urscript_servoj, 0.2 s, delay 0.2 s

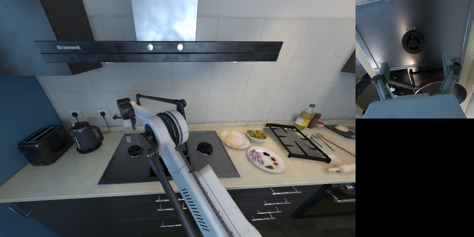R joints -34 62 103 0 90 124, 771 505 172, 0 0 -100, 100 0 0, 121. Torso joints 428. Base. Camera 70 196 726, 86 -3 -51, -4 -100 0
servoj([-0.5980, 1.0770, 1.7974, -0.0007, 1.5666, 2.1667])
rq_move(10)
set_torso([0.428])
set_base([0.000, 0.000, 0.0000])

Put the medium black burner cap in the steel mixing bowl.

servoj([-0.6075, 1.1409, 1.8998, -0.0007, 1.5665, 2.1674])
rq_move(1)
set_base([0.000, 0.000, -0.0002])
